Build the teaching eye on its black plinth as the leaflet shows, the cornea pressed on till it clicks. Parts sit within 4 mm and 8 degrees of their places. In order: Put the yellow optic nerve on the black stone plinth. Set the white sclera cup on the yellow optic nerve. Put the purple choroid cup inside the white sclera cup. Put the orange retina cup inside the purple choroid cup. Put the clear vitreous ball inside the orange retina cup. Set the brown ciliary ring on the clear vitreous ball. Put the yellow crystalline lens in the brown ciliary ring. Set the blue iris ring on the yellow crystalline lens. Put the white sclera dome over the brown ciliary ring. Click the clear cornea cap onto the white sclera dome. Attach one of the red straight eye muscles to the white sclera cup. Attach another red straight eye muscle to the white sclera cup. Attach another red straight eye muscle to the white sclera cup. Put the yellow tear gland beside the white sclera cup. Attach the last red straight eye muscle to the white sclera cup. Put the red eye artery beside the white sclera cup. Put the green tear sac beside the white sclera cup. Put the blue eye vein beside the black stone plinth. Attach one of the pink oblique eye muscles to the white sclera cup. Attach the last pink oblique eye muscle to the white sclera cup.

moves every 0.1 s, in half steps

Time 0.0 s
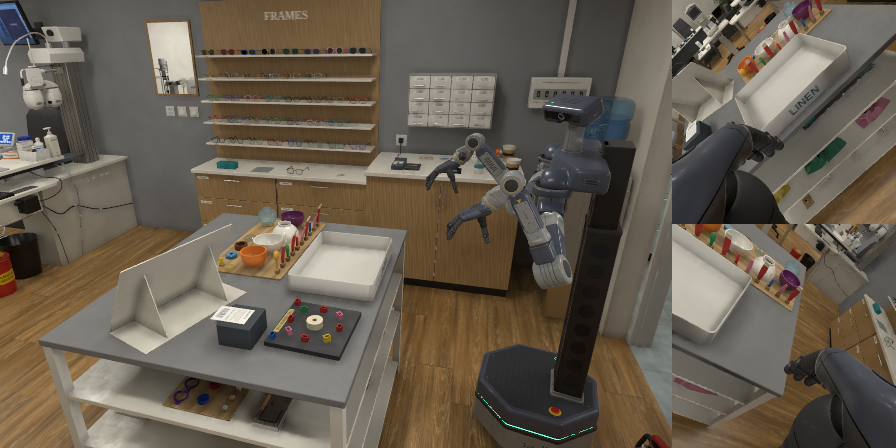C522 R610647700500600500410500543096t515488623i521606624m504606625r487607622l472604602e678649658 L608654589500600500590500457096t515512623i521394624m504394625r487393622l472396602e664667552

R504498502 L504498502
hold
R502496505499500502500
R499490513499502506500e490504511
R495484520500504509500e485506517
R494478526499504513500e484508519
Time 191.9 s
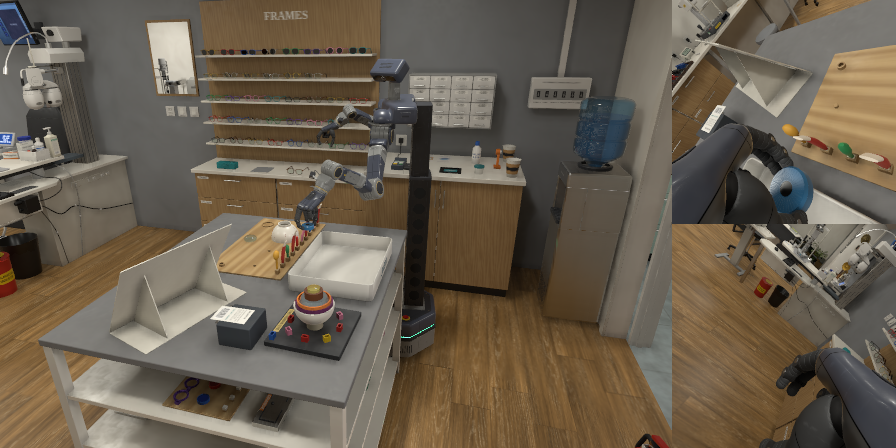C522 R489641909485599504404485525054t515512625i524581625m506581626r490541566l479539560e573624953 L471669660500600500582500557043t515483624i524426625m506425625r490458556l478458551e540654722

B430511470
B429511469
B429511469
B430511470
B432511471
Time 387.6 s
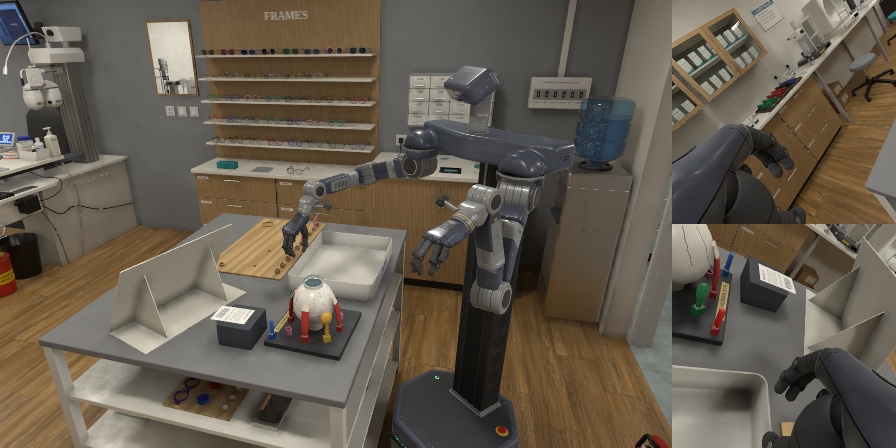C522 R462681624503600495428498431040t515519624i524574625m506574625r490540566l479539560e533629702 L552631491468592479573539556039t515480624i524426625m506427625r490460566l478461559e607668521

R502498498
hold
R502498498
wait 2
B499499500
B494495504
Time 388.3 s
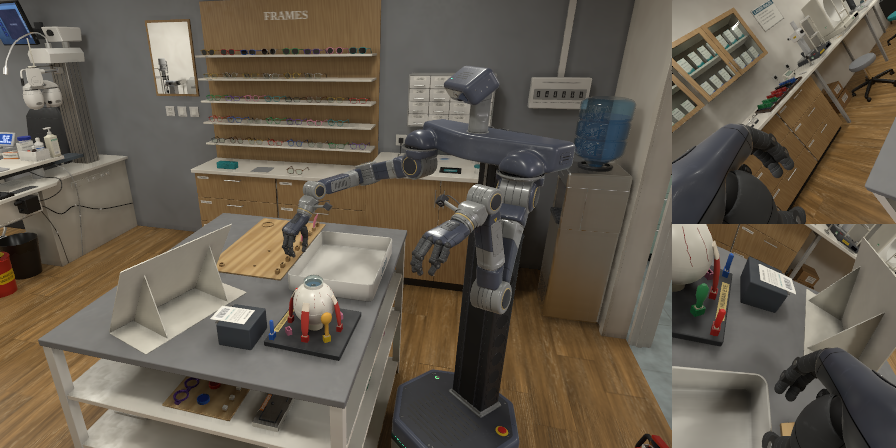C522 R462681624503600495428499431040t515519624i524574625m506574625r490540566l479539560e533629702 L552631491468592479573539556039t515480624i524426625m506427625r490460566l478461559e607668522

B485488510
B475480516
B466472521
B459466525
B455462528
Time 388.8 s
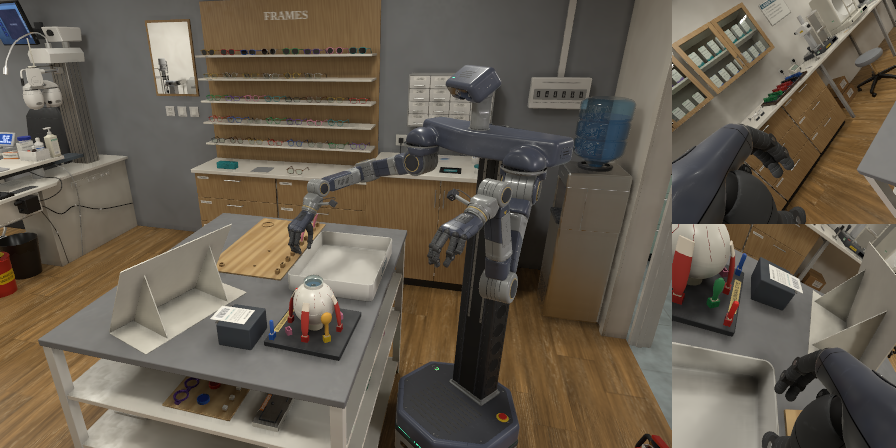C522 R468680631503600495433499426040t515519624i524574625m506574625r490540566l479539560e533629714 L566631505469592477569539561039t515480624i524426625m506427625r490460566l478461559e619668539

R500500502 B453460530
B453460531
B455462529
B459466526
B465471522
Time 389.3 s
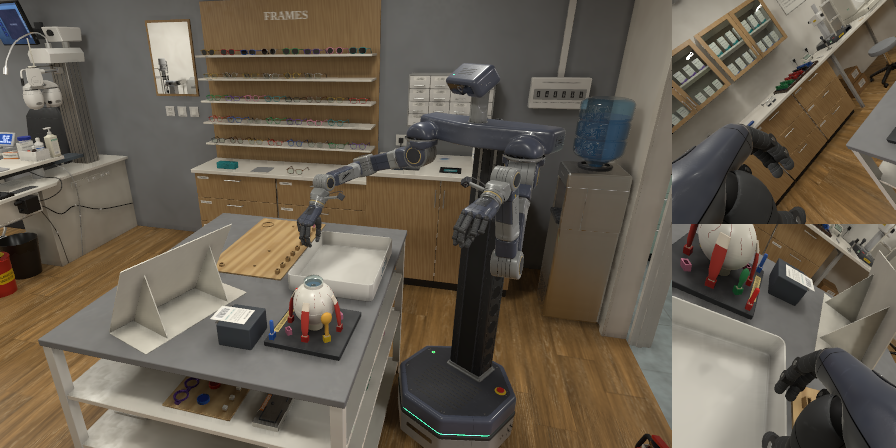C522 R475681646504600495441498419040t515519624i524574625m506574625r490540566l479539560e531629735 L587631532472592473562539568039t515480624i524426625m506427625r490460566l478461559e636668571

B473478517
B483486511
B493494505
hold
hold
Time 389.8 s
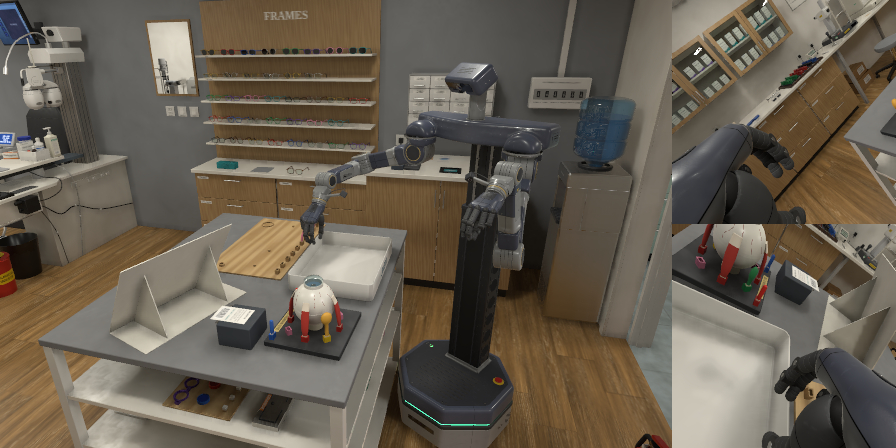C522 R478680651504600495444498417040t515519624i524574625m506574625r490540566l479539560e530629741 L594631541473592472560539570039t515480624i524426625m506427625r490460566l478461559e641668581

hold
hold
hold
hold
hold
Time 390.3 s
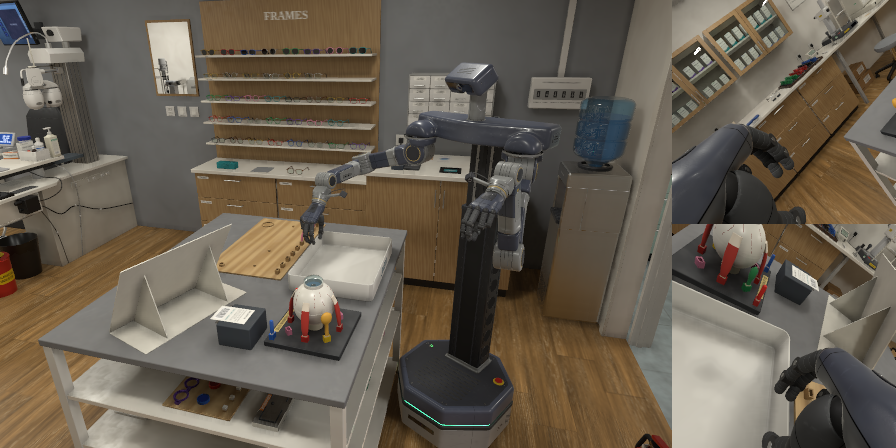C522 R478681651504600495444498417040t515519624i524574625m506574625r490540566l479539560e530629742 L594631541473592472560539570039t515480624i524426625m506427625r490460566l478461559e641668581

hold
hold
R489490517504500501500
R475482540507500503500
R459484564511500504500
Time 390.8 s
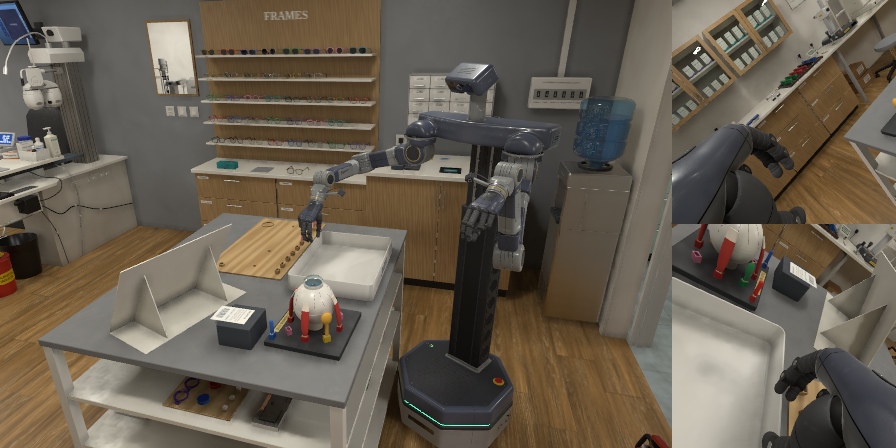C522 R475679655503600498444500417040t515519624i524574625m506574625r490540566l479539560e530627742 L594631540473592472560539570039t515480624i524426625m506427625r490460566l478461559e641668581

R452490578513500505500e503478514
R451496591514498503500e505478515
R456500595515498501500e508484514
R461500599513498500500e510488514
R469502601511496498500e510492512
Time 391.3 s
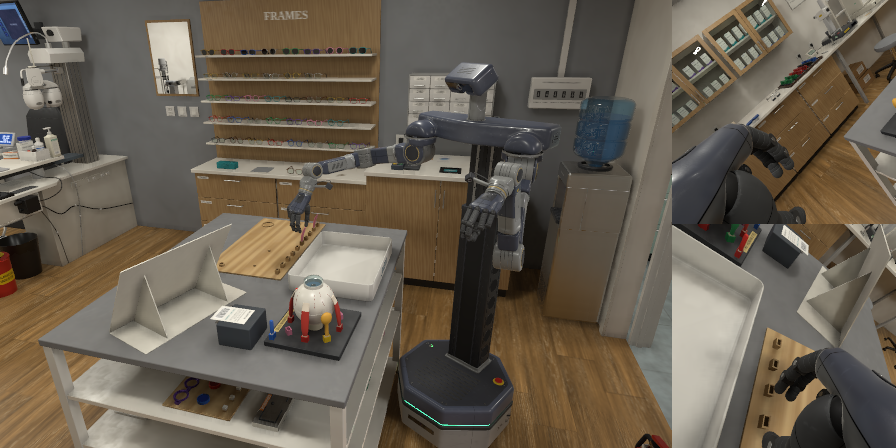C522 R461678680501599511445510417040t515519624i524574625m506574625r490540566l479539560e533623747 L594631540473592472560539570039t515480624i524426625m506427625r490460566l478461559e641668581

R477504602510494497500e512496513
R485506603508494496500e514496514
R492510606506492496500e516500514
R501510607504492495500e516500514
R509512606500490494500
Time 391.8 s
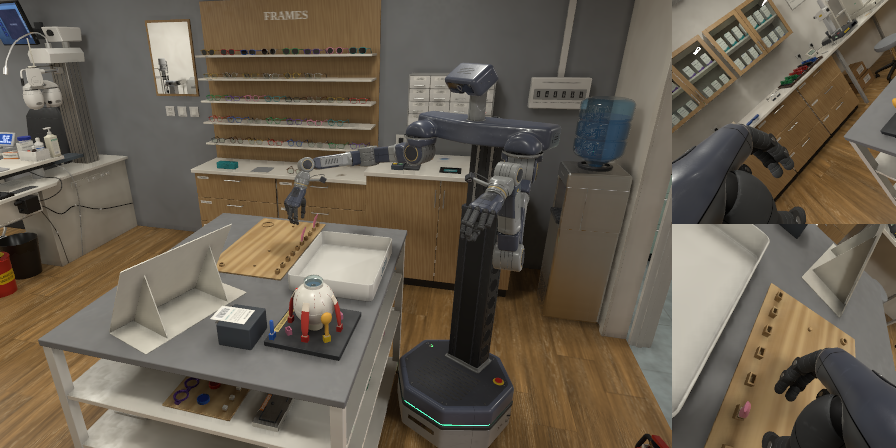C522 R457681709504598517452517414040t515519624i524574625m506574625r490540566l479539560e537622751 L594631540473592472560539570039t515480624i524426625m506427625r490460566l478461559e641668581

R516512606496488494500
R525518603491486495500
R535520601489486496500
R543520597485484499500e522510510
R548520588483484500500e518508509
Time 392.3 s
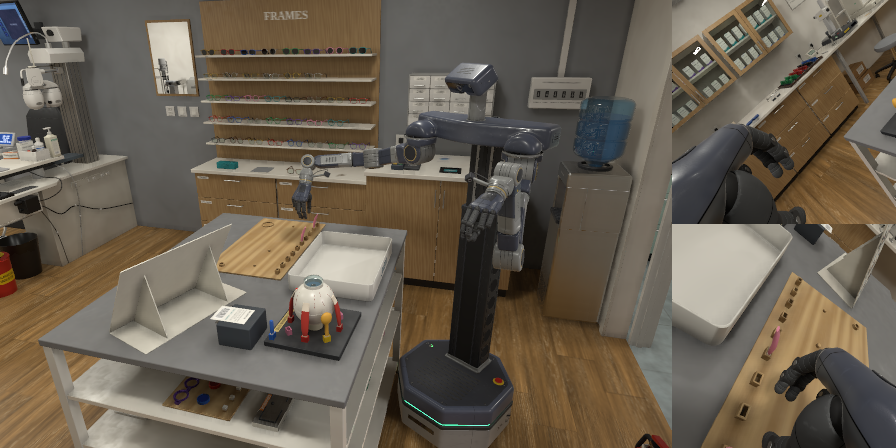C522 R463686734507599510462512408040t515519624i524574625m506574625r490540566l479539560e544626754 L594631540473592472560539570039t515480624i524426625m506427625r490460566l478461559e641668581

R543518567484486503500e513510505
R533512542486490503500
R520504520493494502500
R509502505
R502498501500500500500
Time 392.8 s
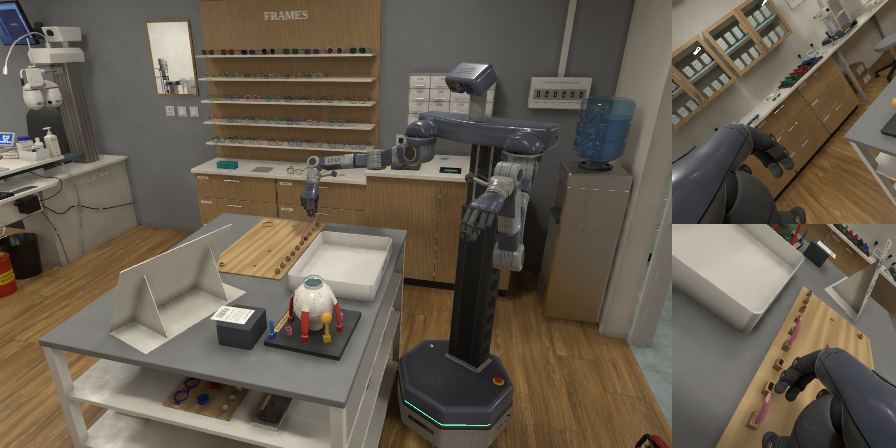C522 R472689747504600499471500404040t515519624i524574625m506574625r490540566l479539560e546628755 L594631540473592472560539570039t515480624i524426625m506427625r490460566l478461559e641668581

hold
R503498499
R503502497t500504500i500497500m500495500
R505514493t500505500i500496500
R505528487m500495499
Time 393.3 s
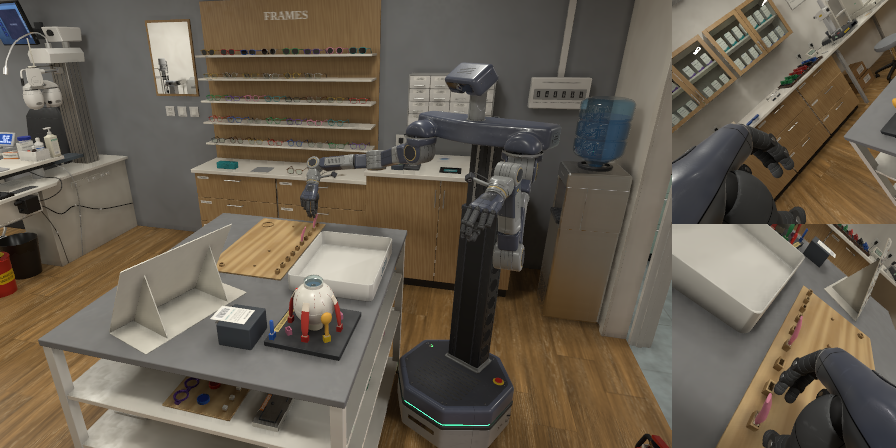C522 R472691747504600499471500404034t515522624i524571625m506571625r490540566l479539560e546629755 L594631540473592472560539570039t515480624i524426625m506427625r490460566l478461559e641668581

R504538489t500504500i500496500m500495499
R504536495t500503500i500496500m500495500
R504520500t500504500
R504504501t500504500i500496500m500496500
Rt500504500i500496500m500495500
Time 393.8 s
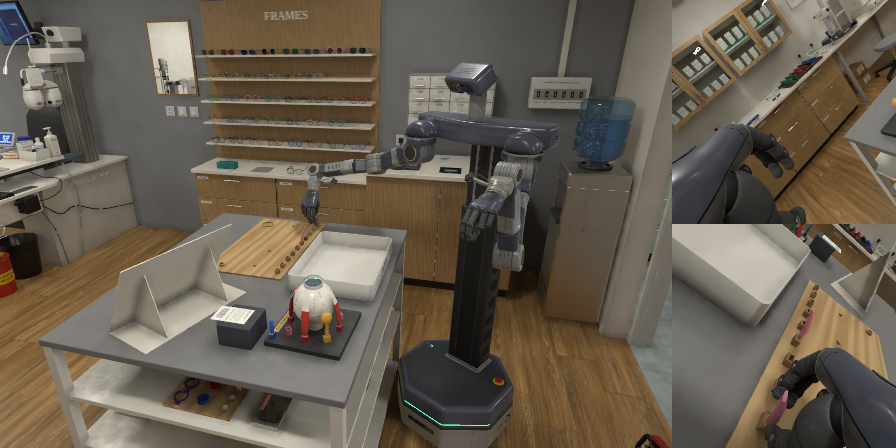C522 R472698745505600499471500404023t515527624i524566625m506564625r490540566l479539560e546633753 L593631540473592472560539570039t515480624i524426625m506427625r490460566l478461559e641668581

Rt500504500m500495500
Rt500504500i500496500m500496500
Rt500504500i500496500m500495500
Rt500504500i500496500m500495500
Rt500499500i500496500m501500500
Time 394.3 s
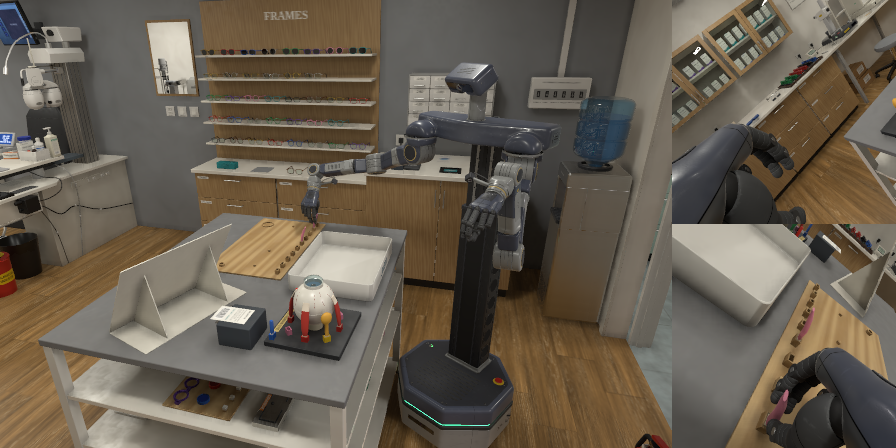C522 R472698745504600499471500404012t515532625i524560625m506558626r490540566l479539560e546633753 L594631540473592472560539570039t515480624i524426625m506427625r490460566l478461559e641668581

Ri500496501m500501500
Ri500496500
Ri500494500
Rt500502500i500497500m500499500
Rt501507499i499498499m500497499r500501499l500501499
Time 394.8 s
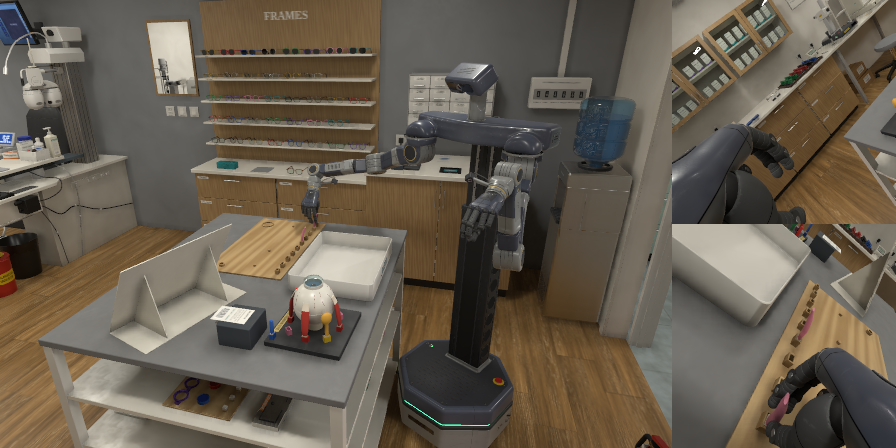C522 R472698745504600499471500404012t515530624i524555626m506559626r490540566l479539560e546633753 L594631540473592472560539570039t515480624i524426625m506427625r490460566l478461559e641668581

Rt501508498i499498498r500500497l500500498
Rt501508498i499497498m500496498l500500497
Rt501508498i499496499m500495498r500500497l501500497
Ri499496499r500500497
Rr500500497l501501498
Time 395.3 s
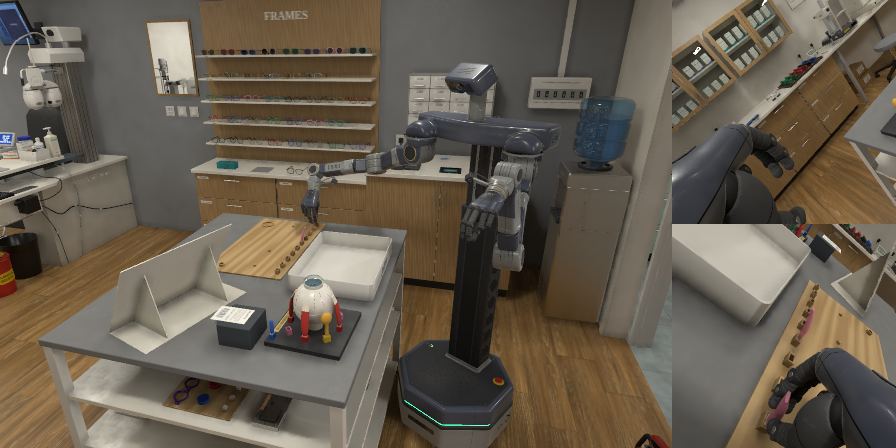C522 R472698745504600499471500404009t515532624i524554625m506558626r491540562l479539556e546633753 L594631540473592472560539570039t515480624i524426625m506427625r490460566l478461559e641668581

Rr500500497l500500498
R503494499t500508498r499500497l500500498
R503476499t500507498i499497499r499500497l500500498
R503456499r500501498l500501498
R499450487500498500500t501506498i499498499m500496498e500476511
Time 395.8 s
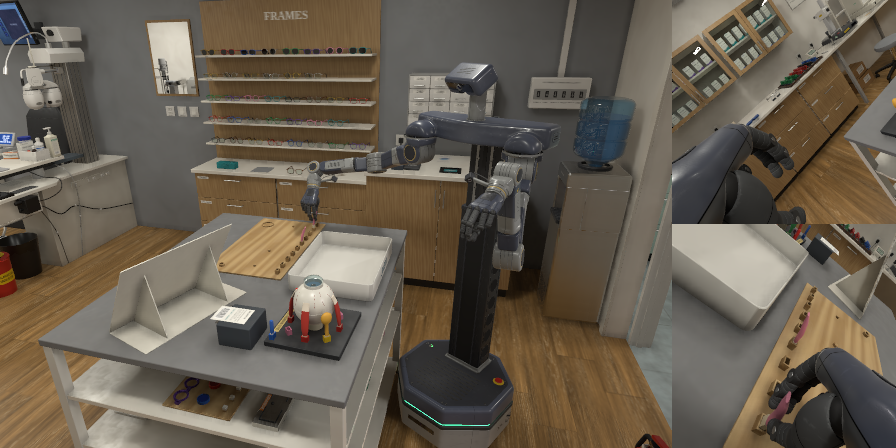C522 R472693745504600499471500404009t515532624i524554625m507558626r490540558l479540553e547631754 L593631540473592472560539570039t515480624i524426625m506427625r490460566l478461559e641668581

R494452470r500502499l500501499
R485450449501496498500t500505499l500501500
R478448432501496498500r499501500
R474446420498494499500l500500501
R473446417498494499500i500499500r500500501e467478486
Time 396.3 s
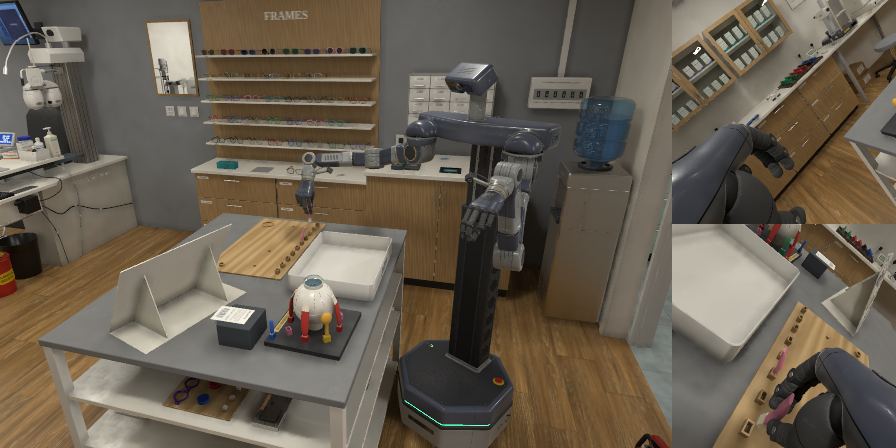C522 R467680730505600499475500403009t515532624i523554625m507558625r490542558l478541552e543626754 L594631540473592472560539570039t515480624i524426625m506427625r490460566l478461559e641668581

R475448418500494500500e463472484
R475450418500494500500
R473452417498496499500m499496498
R474452416498496499500t499504499r500500501
R474454420500494500500l501500501
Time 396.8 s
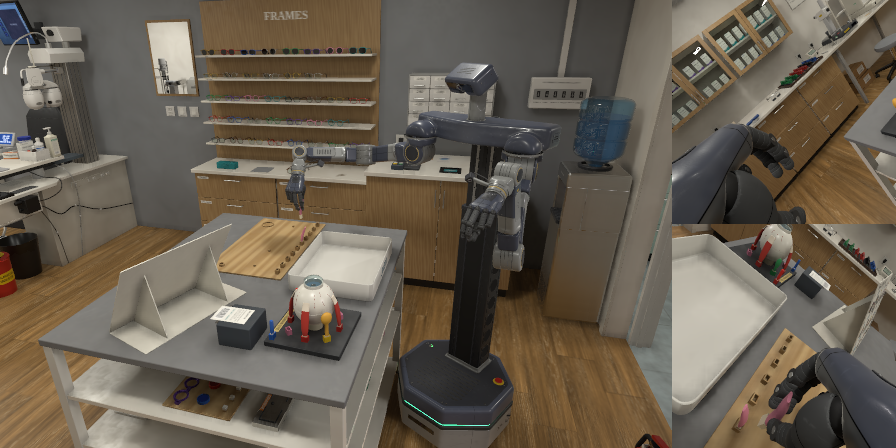C522 R459667707507600499480500402009t515532624i524555625m506558625r490541559l478541553e532620747 L594631540473592472560539570039t515480624i524426625m506427625r490460566l478461559e641668581

R477458425500494500500e458470463
R482466440500496500500
R490476458
R497486480
hold
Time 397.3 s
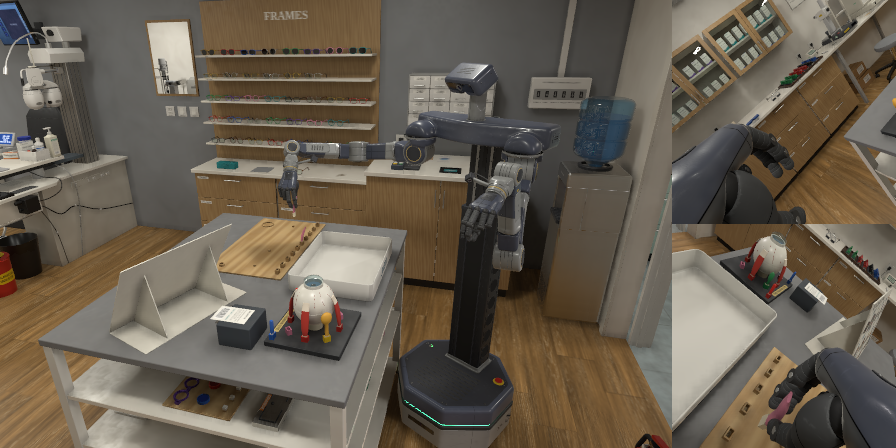C522 R454659693507600499483501401009t515532624i524554625m506558625r490542559l479541554e525615740 L594631540473592472560539570039t515480624i524426625m506427625r490460566l478461559e641668581

R502498501
hold
B501500501
B505502510
B513505525
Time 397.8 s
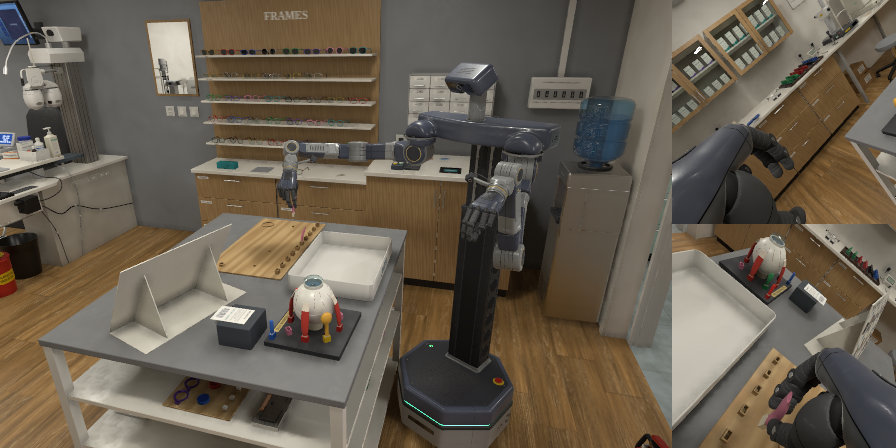C522 R453659691507600499484500401009t515532624i524554625m506558625r490542559l479541554e524615738 L595631540473592472559539571039t515480624i524426625m506427625r490460566l478461559e641668580

B521508542
B528511555
B531513563
B532513563
B529512558
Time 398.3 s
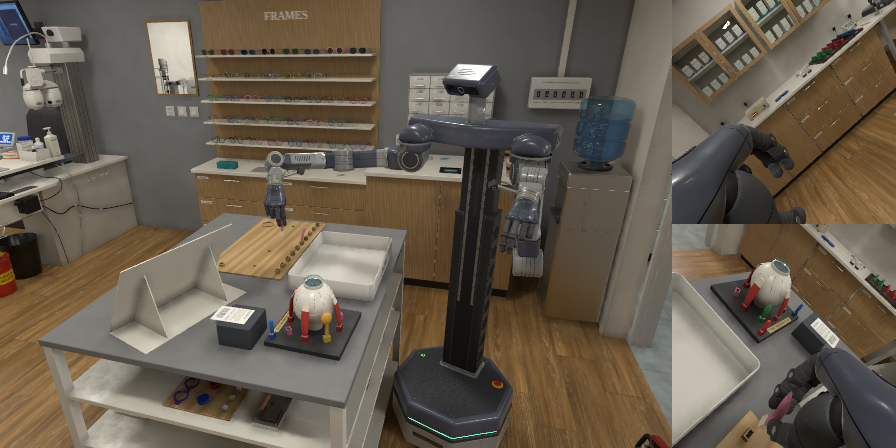C522 R447659644507600501502500400009t515532624i524554625m506558625r490542559l479541554e506615699 L613631520479592468545539580039t515480624i524426625m506427625r490460566l478461559e654668569

B524510547
B516506532
B507503515
B505501511
B512501523
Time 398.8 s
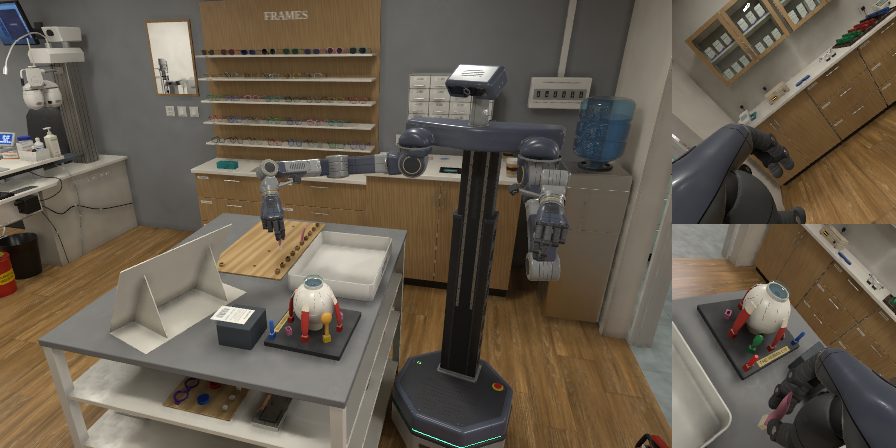C522 R448659610507600502515501401009t515532624i524554625m506558625r490542559l479541554e500615678 L630631510483592465534539586039t515480624i524426625m506427625r490460566l478461559e661668564

B522501541
R501502483501498498500 B529503554
B533504561
B534504563
B531503557
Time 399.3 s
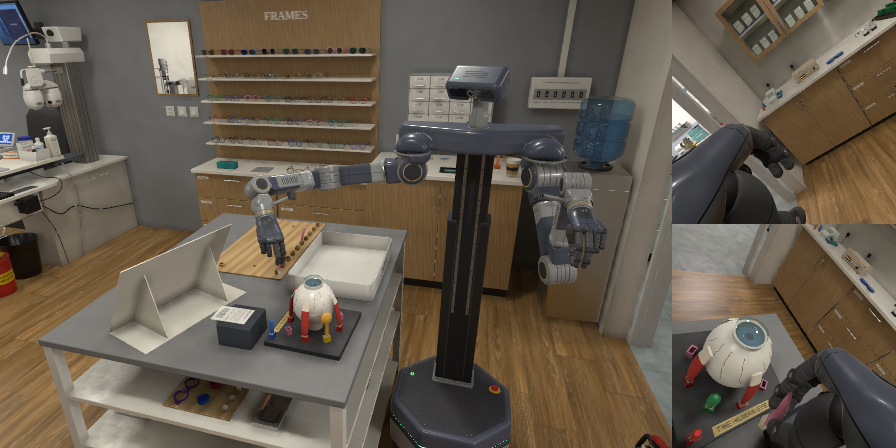C522 R452659565507600503533500406009t515532624i524554625m506558625r490542559l479541554e491615636 L649631499490592463518539590039t515480624i524426625m506427625r490460566l478461559e672668558

B525502546
B516501530
B506501513
hold
hold
